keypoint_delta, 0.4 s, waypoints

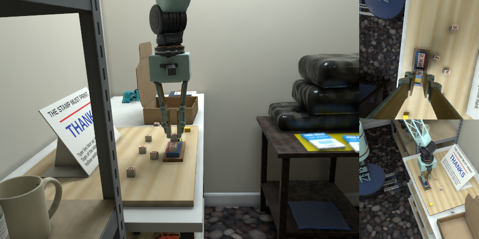R -33 309 945, 0 100 0, -100 0 9, 21. Base. Camera 400, -1 28 96, 100 5 0

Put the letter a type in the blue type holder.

R501509496479501503520501499 B500500500
